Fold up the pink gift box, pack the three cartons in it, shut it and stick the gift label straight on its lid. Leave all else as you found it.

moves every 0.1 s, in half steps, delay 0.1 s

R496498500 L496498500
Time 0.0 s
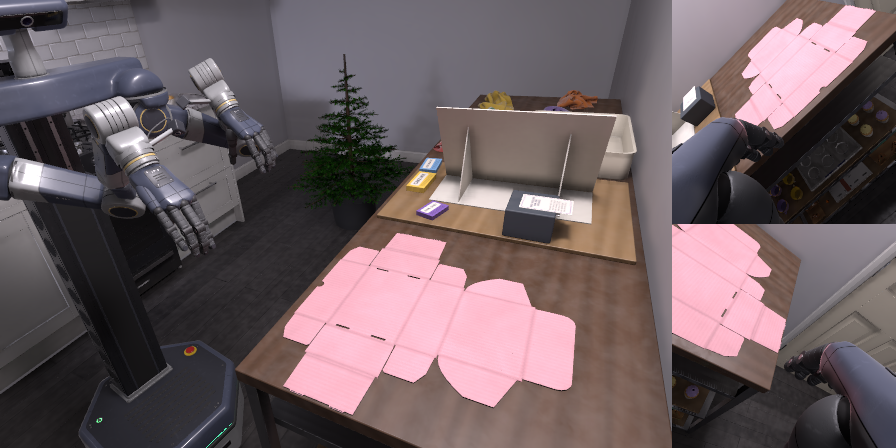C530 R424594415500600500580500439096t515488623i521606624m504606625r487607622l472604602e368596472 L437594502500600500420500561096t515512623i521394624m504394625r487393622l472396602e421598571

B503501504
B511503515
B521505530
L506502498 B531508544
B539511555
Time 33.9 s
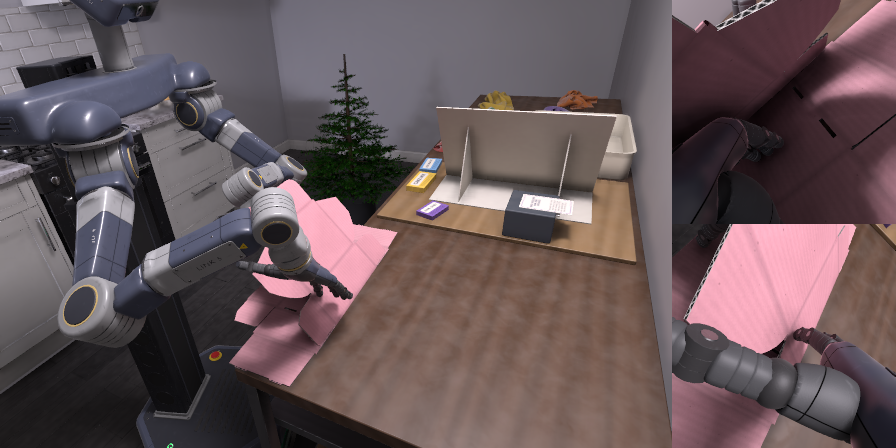C530 R475629392487596477549527583096t623504533i530635606m504653602r483645598l461624584e402602373 L464642439500600500416499554096t515513623i521394624m505394625r487393622l472396602e456614527

R527522479529498483500i489510488 Lm502508505
R529524483529500483500i494511486
R532526485529500483500i502509489
R532530487529500483500i509503496 Lm502507504
R531528483524500485500i508497505
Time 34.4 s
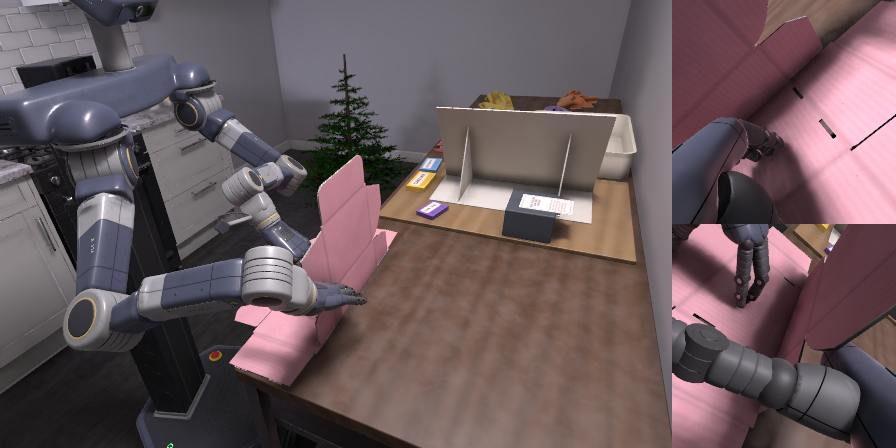C530 R483635389503600506550494586096t623504533i520649589m504653601r483645598l461624584e402609377 L464642439500600500416500554096t515513623i521394624m504394625r487393622l472396602e456614527

R529520475514500490500i504495507
R515514464i501496505 Lm503507504
R488508440i501498503
R466504423e485480480
R457504417e481476479
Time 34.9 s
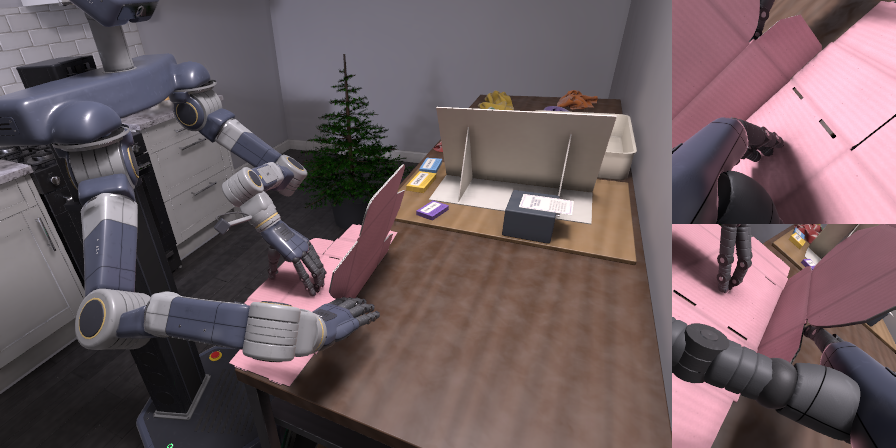C530 R485639379509598515550483585096t623504533i527644596m504653601r483645598l461624584e402607375 L464642439500600500416500554096t515513623i521394624m504394625r487393622l472396602e456614527

R457504417i500500499 Lm503506504
R457504419
R466504433i500502497
R483504465i500504495
R498502490 Lm503506503
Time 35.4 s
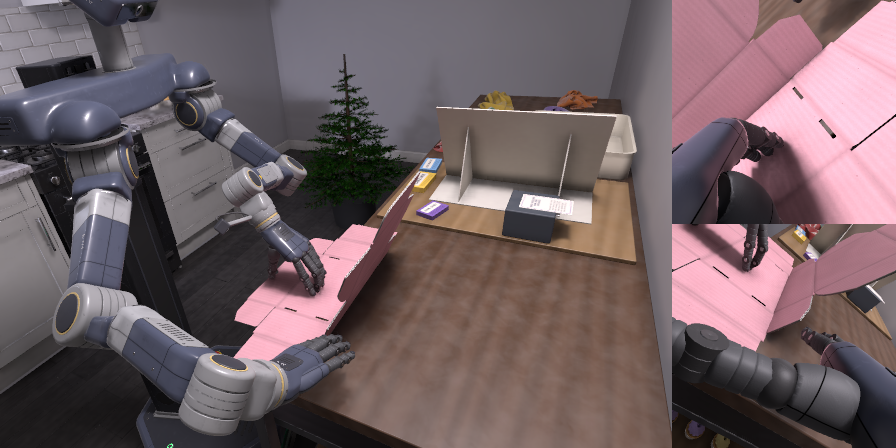C530 R474640359509598515550482585096t623504533i527643598m504653601r483645598l461624584e401601371 L464642439500600500416500554096t515513623i521394624m504394625r487393622l472396602e456614527

Ri500502497
hold
Ri500498502
Ri500498502
R506506498
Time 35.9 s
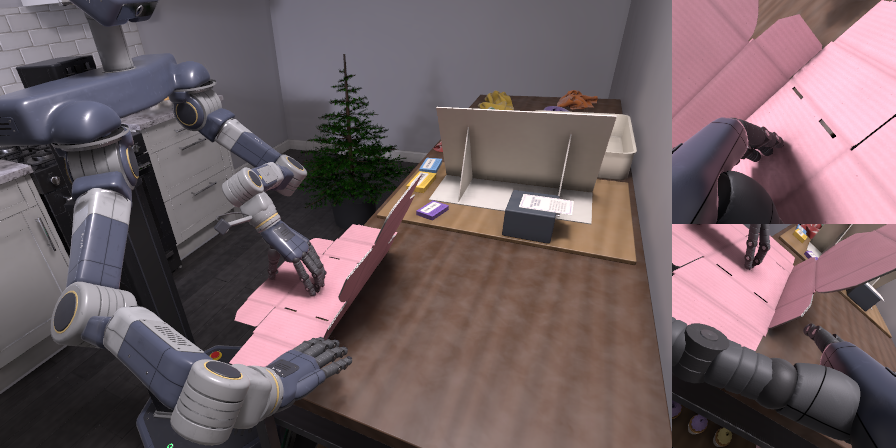C530 R474640358509599515550483585096t623504533i527644596m504653601r483645598l461624584e401601371 L464642439499600500416499554096t515513623i521394624m504394625r487393622l472396602e456614527

hold
Lm503505504
hold
hold
R512500506508514504500t491490530i496469524m500458523r505455524l508484516
R522500513516528507500t471485559i494443529m500441524r505450524l511471523
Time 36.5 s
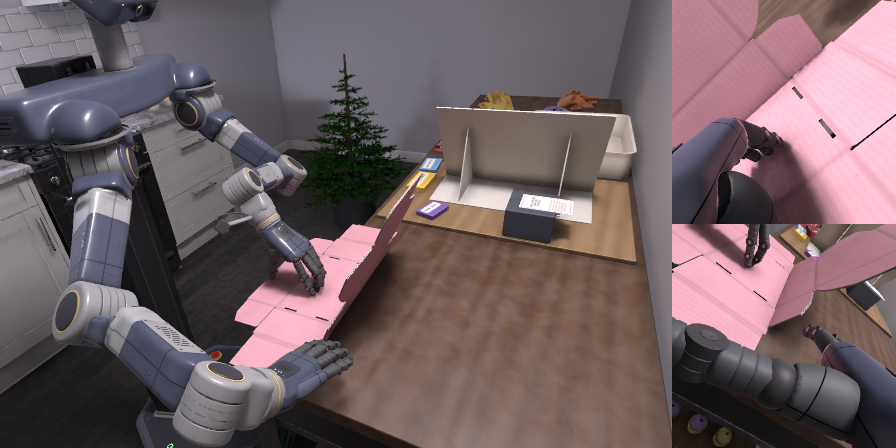C530 R475640359508598516553482583096t621501541i526637604m504643610r484634607l463621588e401601372 L464642439499600500416499554096t515513623i521394624m504394625r487393622l472396602e456614527

R527500517518532509500t443488573
R527498517516532509500t419501559i498471506r501483502l504486508 Lm503505505
R524496515516532509500t421511533i500485501m500489500r500487500l501494503e488514506
R522498515518532507500i500488500m500488500r500488500l501492503
R522500513516532507500t478511502i500488500m500488500r500488500l501491502
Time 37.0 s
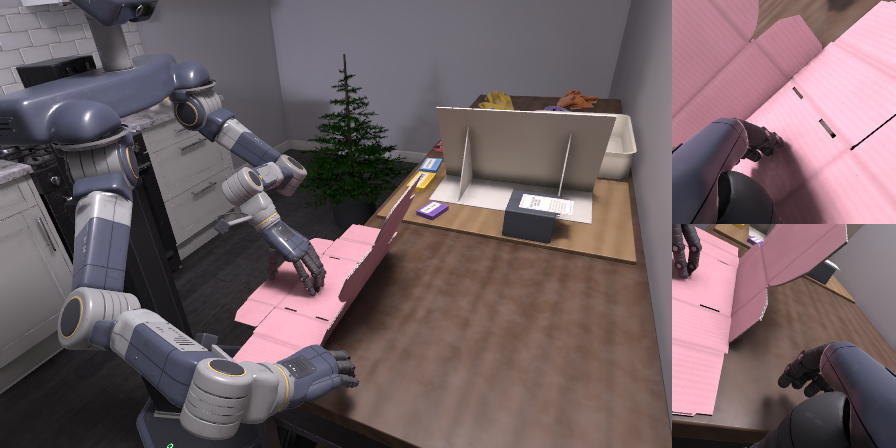C530 R482639364507595530577475559071t520497625i521579626m504588625r488586621l471592608e399606374 L464642439500600500416500554096t515513623i521394624m504393626r487393622l472396602e456614527

R522500513516532509500t495509500i500495500m500488500r500488500l501490501
R522500513518532509500t499509499i500496500m500488500r500495500l501488500 Lm503505503
R522502513518532507500t500509499m500495500r500495500l500494500
R520502513516532507500t500510500m500496500r500497500l500495500
R518500513516532509500t500512500l500497500
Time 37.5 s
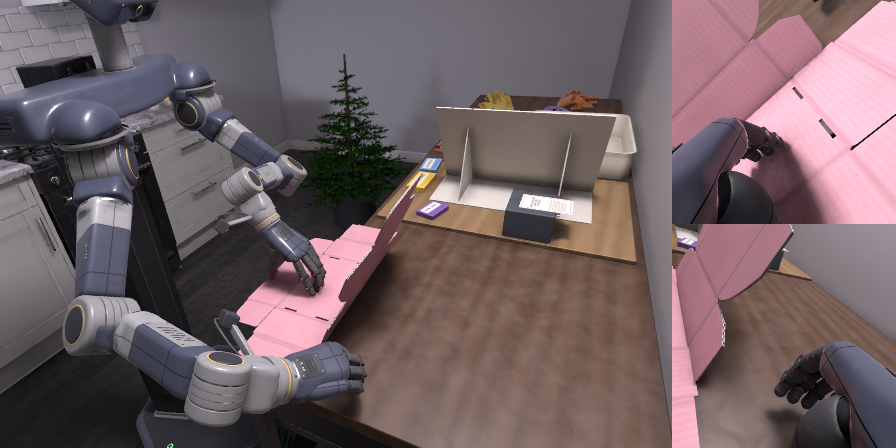C530 R487638369511590542593476528046t515512624i521572625m504574625r488574621l472578609e396612378 L464642439500600500416500554096t515513623i521394624m504394625r487393622l472396602e456614527

R518500513516532509500t500508499i500496499m500496499l500497500
R518502513516532507500t500502500i500501500m500499500e482520515
R518504515516532507500t500505500i500498500m500498500e482518515
R518504515518532509500t501516497i500493499m500496499
R518502513518532509500t500502500i500501500m500501500
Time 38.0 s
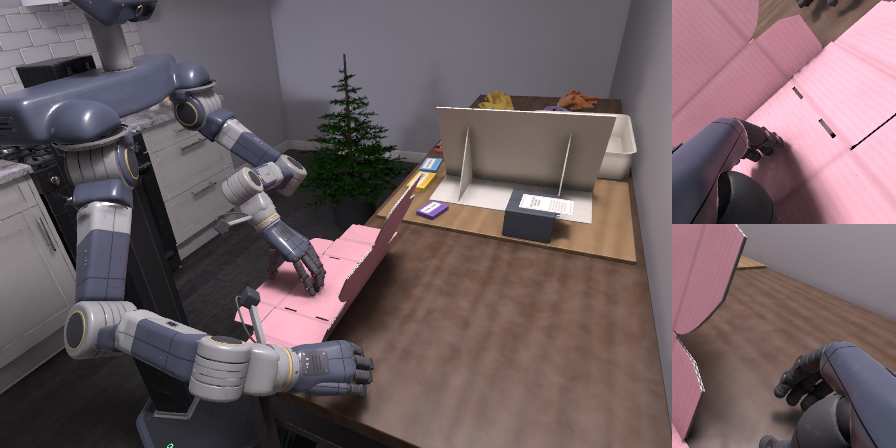C530 R492637373518583552598482495029t515525624i521568625m504570625r488573621l472575609e392618382 L464642439500600500416500554096t515513623i521394624m504393625r487393622l472396602e456614527

R516502515516532507500
R517504521514528508500
R519506529510522506500
R523508543506512504500
R520510553t500499500 Lm503505503
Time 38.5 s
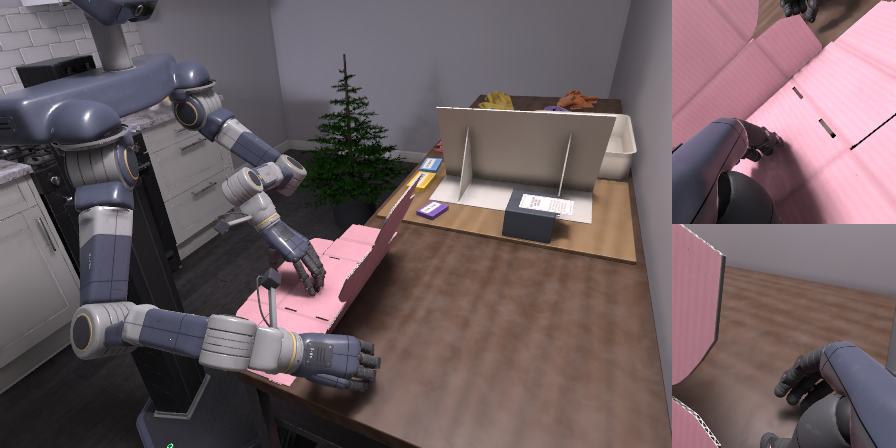C530 R497638381526578556595490471035t515522624i521572625m504572625r488573621l472575609e391623388 L464642439500600500416500554096t515513623i521394624m504393625r487393622l472396602e456614527

R493508546500496500500e485516516
R463506535500492500500
R449504528500492500500
R449502530502490500500
R465500537514488502500
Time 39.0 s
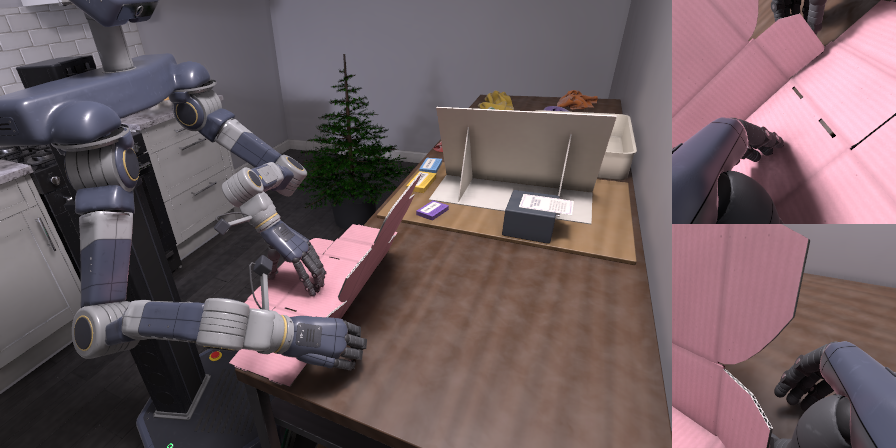C530 R487638393522577559597490477035t514522624i521572625m504573625r488573621l472575609e384629395 L464642439499600500416499554096t515513623i521394624m504393625r487393622l472396602e456614527

R483498543526488501500
R503496526534490503500
R516492505536492505500
R524490491536494505500t502499500 Lm502506504
R526492491536494503500
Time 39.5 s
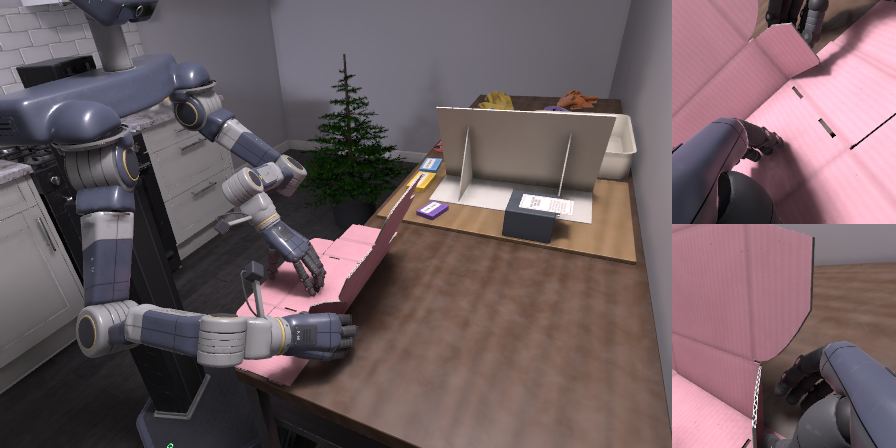C530 R488636398515558580598498483036t513521624i521572625m504573625r488573621l472575609e388628394 L464642439499600500416499554096t515513623i521394624m504393625r487393622l472396602e456614527

R522496507530496501500t503499500
R519502527522500499500t503500501e506504508
R509504538514500498500
R497504538508500498500
R489504540t502500500 Lm503506505
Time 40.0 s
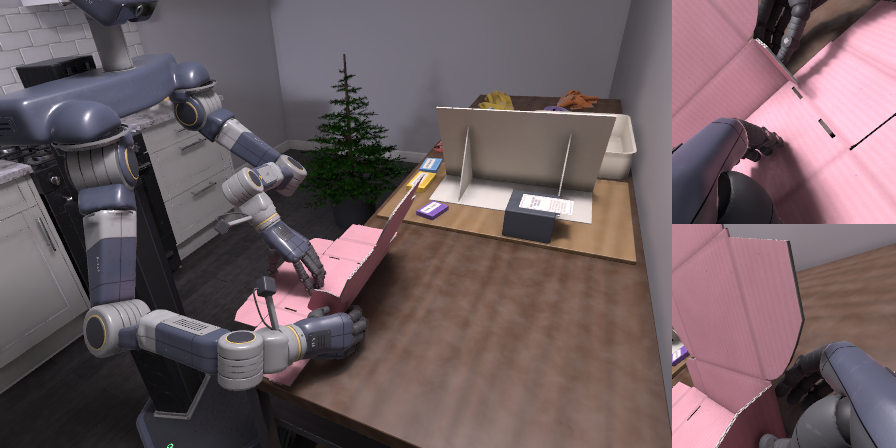C530 R490634405514541590599500485036t515521625i521572625m504573625r488573621l472575609e390629396 L464642439499600500416499554096t515513623i521394624m504393625r487393622l472396602e456614527

R485504536502502500500t502500500
R489502526
R496502512
R502504504t501501500
hold
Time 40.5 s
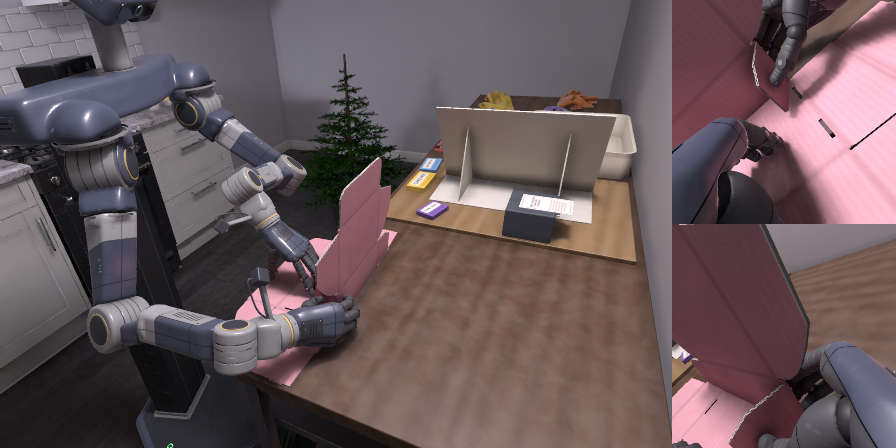C530 R488634411515540590599500484037t516520625i521573625m504573625r488573621l472575609e387632401 L464642439500600500416500554096t515513623i521394624m504393625r487393622l472396602e456614527

Rt500501499i500498500
R502502500
Rt499501500i500499500m500496500r500496500l500496500
R506502500t499500500m500488500r500488500l500488500 Lm504506503
R510502500m500488500r500488500l500488500
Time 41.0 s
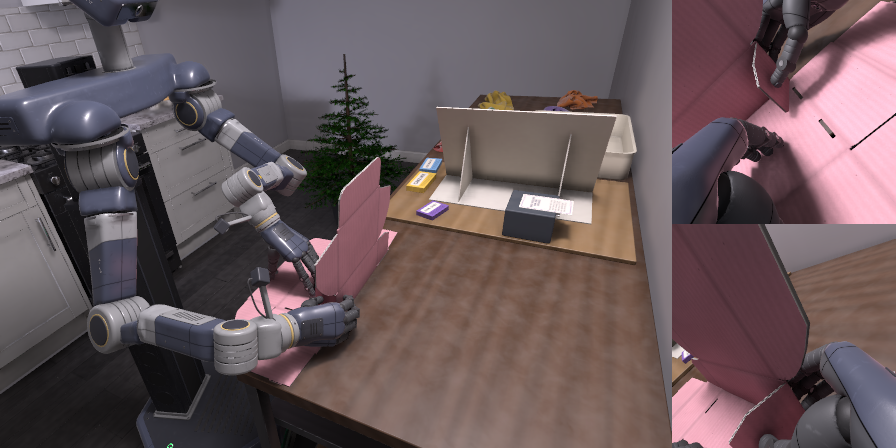C530 R488634411514541590599500484036t515520624i521573626m504569626r488568622l472570609e387632401 L464642439500600500416500554096t515513623i521394624m504393625r487393622l472396602e456614527

R510502498t500508498i500496499m500500499r500498500l501498500
R508504498t502525494i500489498m500500498
R510504498t504537487i499482495m500497497l500504500
R510502498t504532488i499481495m500493497
R510502496t502520492i499479493m500491497r500499500l500499500 Lm503506504
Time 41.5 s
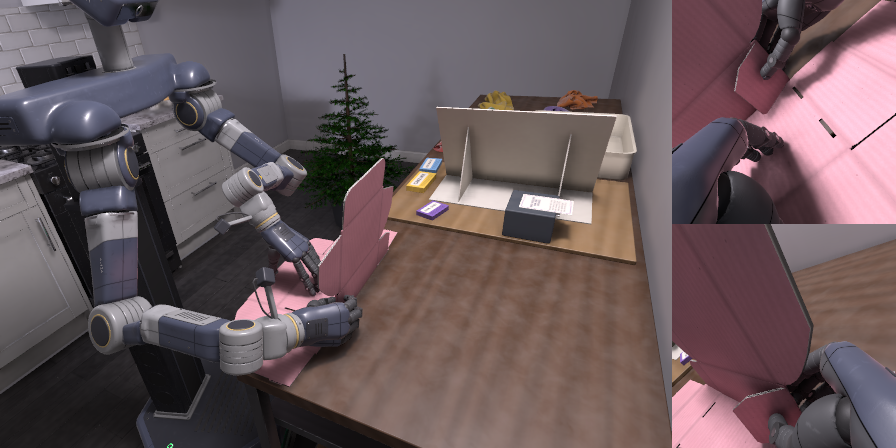C530 R490635411514541590599500484003t517545618i520564624m504562623r488566622l472568609e388631400 L464642439499600500416499554096t515513623i521394624m505393625r487393622l472396602e456614527

R508502496t500509498m500493499r500495500l500495500
R506502498t501512495i500478492m500493499r500494500l500494500
R504502498t501515493
Rt501519491i500478491m501493498r500495500l500496500 Lm502506504
Rt501520491l500496500
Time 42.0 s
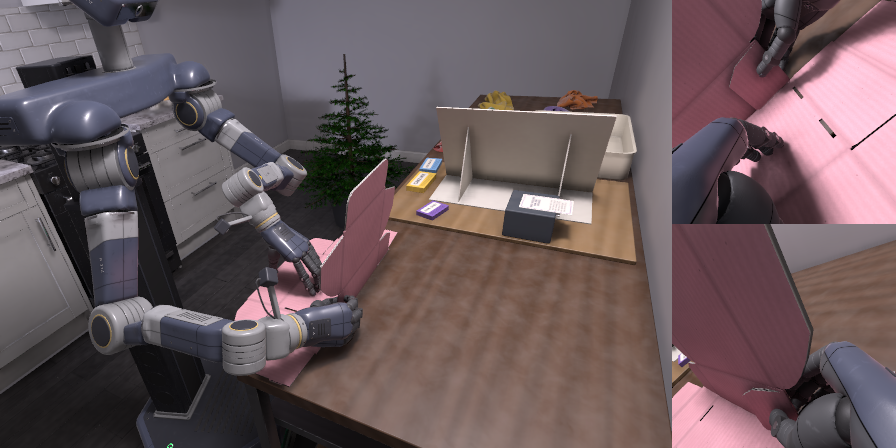C530 R491635411515541590599500484001t517543620i521561624m504557623r488559622l472561609e389631399 L464642439500600500416499554096t515513623i521394624m504393625r487393622l472396602e456614527

Ri499478491r500497500
Rt500519491m500493497r500498500l500498500
Rt500514494i500484494m500495498
Rt500505498i502495498m500498499r500501500l500501500
R500504500t501499500i502501500m500501500r500502500l500502500
R498504502t500498500i502503500m500503500r500504500l500503500
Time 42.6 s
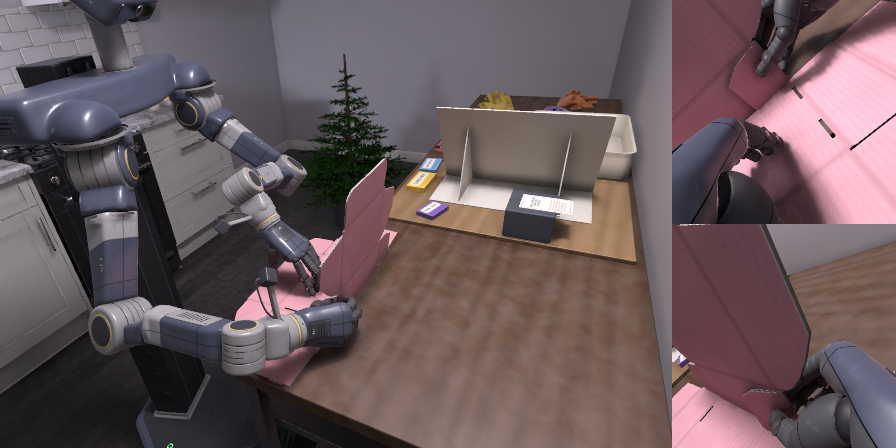C530 R491634411515541590599500484002t517542621i519561624m504558624r488557622l472559609e389631399 L464642439500600500416499554096t515513623i521394624m504394625r487393622l472396602e456614527

R498502500t500497500i501503500m500503500r500504500l500504500
R494502494t500496500i501504500m500504500r500505500l500505500
R490502488t499485502i500511501m500512501r500509500l499513500
R483502481498502502500t498481503i501512501m500513501r500510500l500510500
R479502475496506502500t498483502m500509500r500509500l501508500
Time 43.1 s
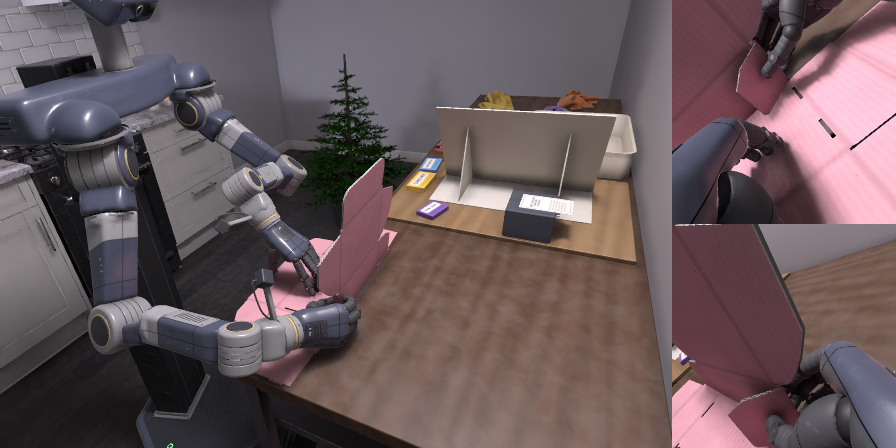C530 R488635409514541590599500484024t517531622i521571625m504568625r488566622l471570610e387631400 L464642439499600500416499554096t515513623i521394624m504393625r487393622l472396602e456614527

R477500471492512502500t499494501i500502500m500502500
R475500467490516502500e471508517
R471500461488522504500i500497500e469510523
R467498455484526505500e471512529
R464498447482528507500i500497499
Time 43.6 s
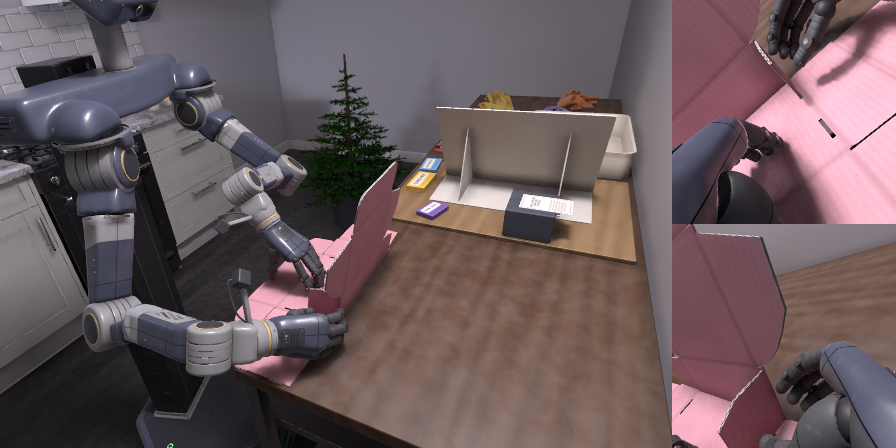C530 R481634400527549583595500469038t515521624i521576626m504573625r488573622l473575609e380634406 L464642439499600500416499554096t515513623i521394624m504393625r487393622l472396602e456614527

R466498445482526509500i500497499 Lm503506505
R481500465490514506500i500498500
R498502488496504502500
hold
R504504498
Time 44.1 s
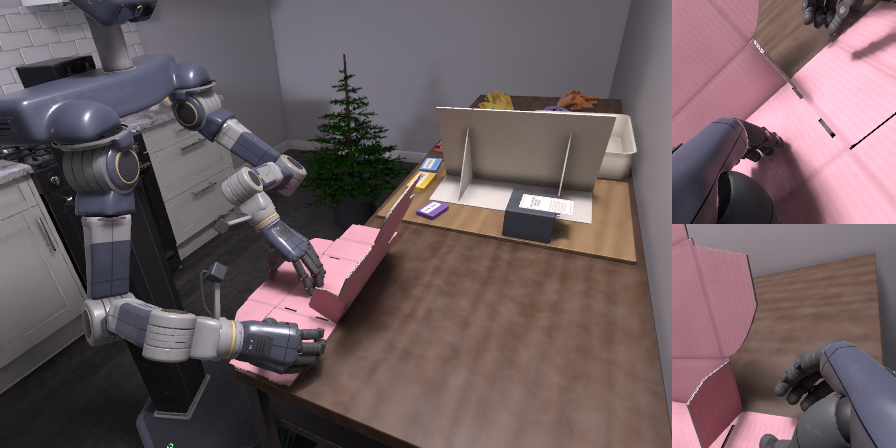C530 R475634391537559572589500454037t515521624i521573625m504573625r488573622l473575609e377635409 L464642439500600500416500554096t515513623i521394624m504393626r487393622l472396602e456614527

R502502498500498500500 L494544504t500496501i500504501m502508501r500504500l500503502
R498488500492488504500 L498528502t500488502i500512501m500513500r500512500l500509505
R492474502484476507500 L502508502t500486501i500513501m500513500r500512500
R488466504480470507500 L504486504t500488500i500511500m500514501r500511500l501509504
R486462508480470507500 L502468512t500497500i500505500m500514501r500505500l501503501
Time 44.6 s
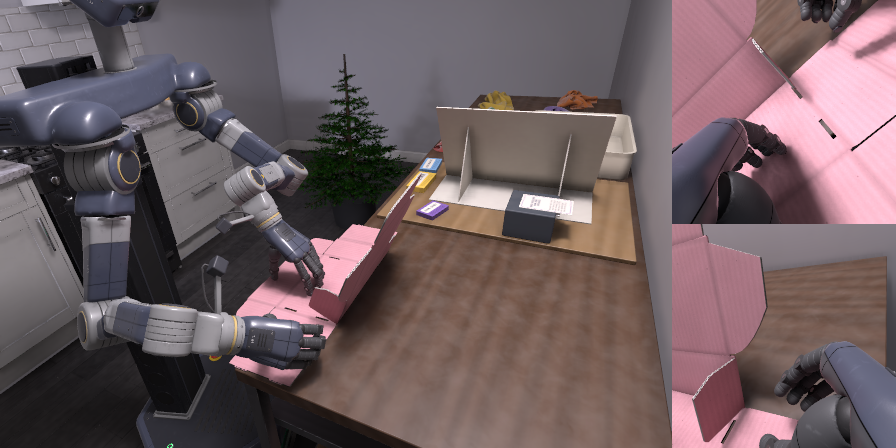C530 R474631391526566571594500466037t515521624i521572625m504573625r488573622l473575609e378631400 L465641439495600504416494554082t515500625i521407625m504399625r488405622l472404607e457612525

R482460513480470507500 L501458520498504502500t500496500i500502500m500501500r500504500l500503501
R482462513480472507500 L495464524492508492500t500486500i500507500m500502500e509496528
R486464508480472507500 L491480526485512484500t500497500i500501500r500501500
R488466508480470505500e514456448 L487490526479514481500t500492500i500505500m500506500
R493472516480472503500e515460456 L483496527477516479500t500507500i500497500m500503500
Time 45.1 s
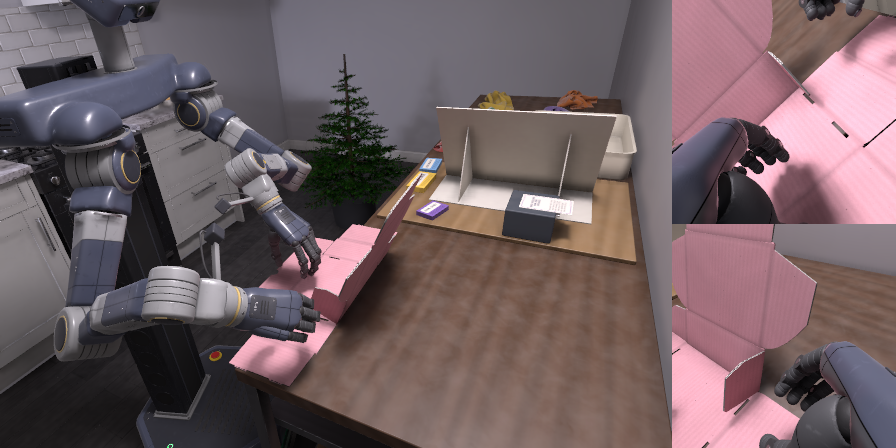C530 R469621392503580561600502493037t515521624i521572625m504573625r488573622l473575609e381620384 L464633444501600497420503560064t515490625i521413626m504408625r488410622l473411609e457614534

R499478524480472501500 L479496529477516479500i500497500
R503484530480472499500 L479496531477516479500
R507486534478472497500 L479496531477516477500
R509488536478472497500 L479498531477516477500e451522584
R509488538480472495500 L479498531477516479500e451512588
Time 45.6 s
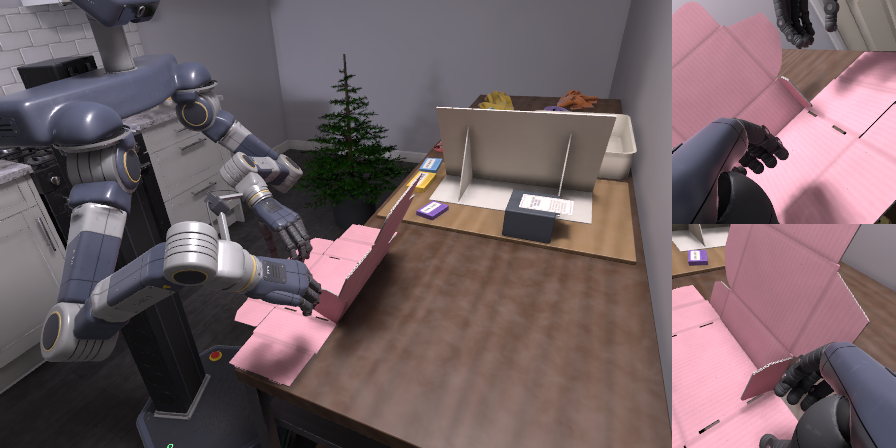C530 R470616399488591540597503522037t515521624i521572625m504573625r488573622l473575609e388613377 L459631451522593471436536568070t515496625i521411626m504411625r488410622l473411609e446623556

R509490538480472495500 L481498531477516479500e451502590
R509488536478472495500 L481500531477516479500e453490590
R509488536478472495500 L481508529479516481500
R509490536478472495500 L483522527479514483500
R511496536480472493500 L493550516484512487500
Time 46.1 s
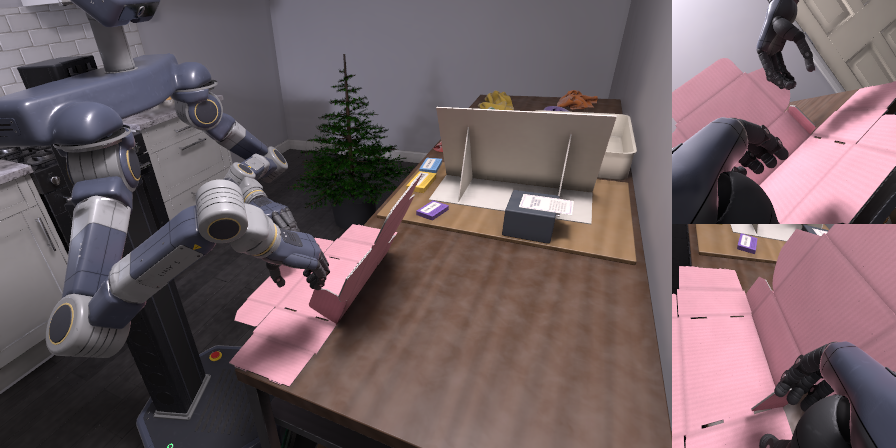C530 R473614407485597519589505545037t515521624i521572625m504573625r488573622l473575609e397606373 L455632457533581451454559566070t515496625i521411626m504411625r488410622l473411609e431621579

R513500536484472491500 L498572506488510490500
R515508536486472488500 L498552502
R515512536486470488500 L498518500
R517514535486470486500e522494503
R517512533486470486500 L500500502500500500500
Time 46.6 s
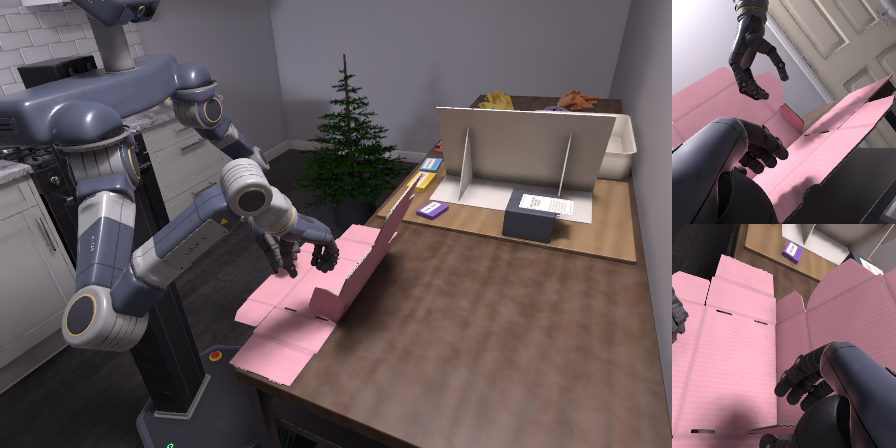C530 R477615416492600500574506567037t515521624i521572625m504573625r488573622l473575609e404604374 L455642458534575443461567564070t515496625i521411626m504411625r488410622l473411609e420624582

R517512535486470486500
R517518533488472486500
R513546526492480490500
R511576518496488496500
R506590512500494498500e479540523
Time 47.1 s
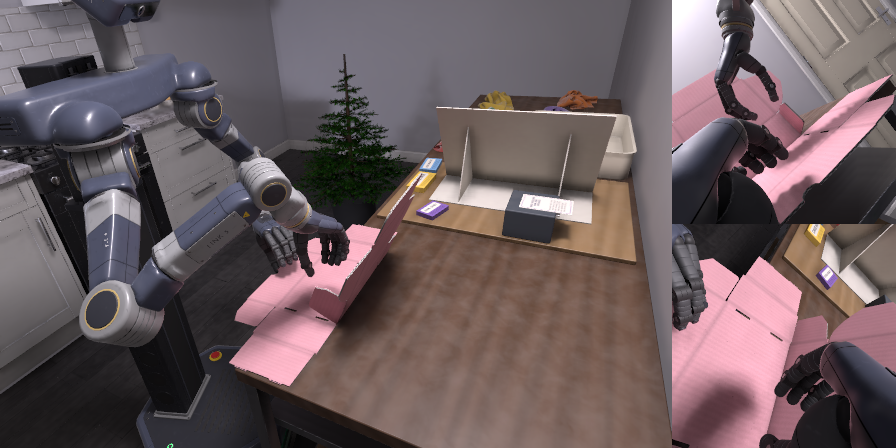C530 R483627424504599488556508582037t515521624i521572625m504573625r488573622l473575609e407608377 L455642458534575443461567564070t515496625i521411626m504411625r488410622l473411609e420624582

R504588510500496498500
R502568506500498500500
R500542502
R498518500
hold
